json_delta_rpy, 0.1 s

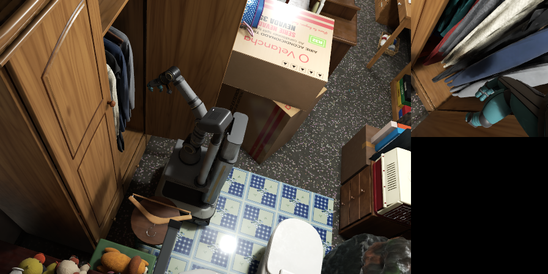R 347 -109 1078, -7 -23 -97, 99 14 -10, 36, tips 13 15 104, 18 63 105, 3 65 105. Camera -18 1048 2543, 1 -55 -84, -95 -26 16

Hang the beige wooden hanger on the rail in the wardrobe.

{"arm": {"position": {"x": 2.0, "y": 11.0, "z": -8.7}, "rotation": {"roll": -3.2, "pitch": 1.6, "yaw": 1.1}, "grip": 0.50}}
